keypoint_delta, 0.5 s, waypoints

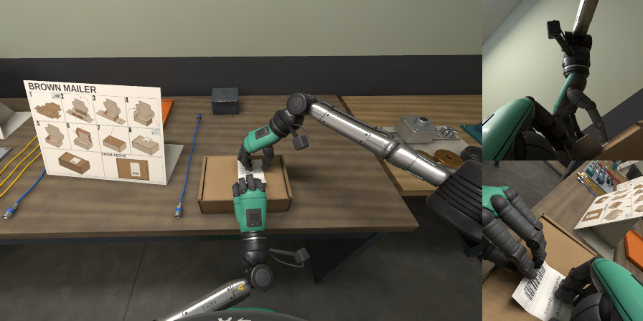R 46 459 396, 5 100 -1, -100 5 1, 25, tips 15 26 124, 21 65 125, 4 67 125, -13 68 121, -27 70 109. L 32 448 329, -8 35 93, 2 94 -35, 0, tips 15 -38 124, 21 -50 124, 4 -51 125, -13 -49 122, -28 -50 110. Base. Head 0 46. Camera 551, 0 74 68, 100 0 0

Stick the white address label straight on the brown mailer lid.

R501510500508498500499500500t500500500i500506502m500500501l500500500 L500499502500505499500496502t501490497i500504498m500500500r501503498l500500500 B500500500
